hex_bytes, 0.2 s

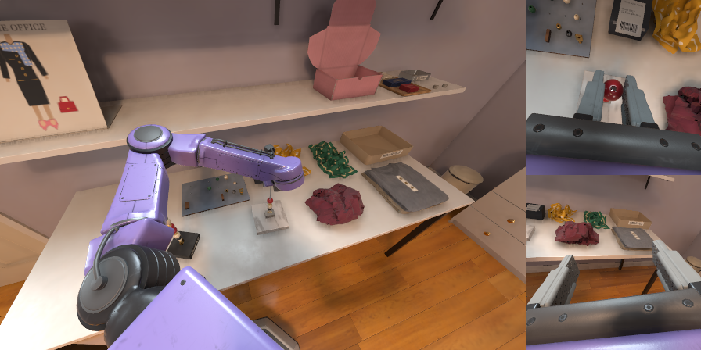R 530 385 -117, 3 12 99, 92 -38 2, 94. L 30 476 454, -16 77 62, 97 0 25, 25. Head 34 45. Camera 1544, 0 71 71, 100 0 0

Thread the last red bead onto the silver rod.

8008008008008008000007377FF8ED800800800FFF800800
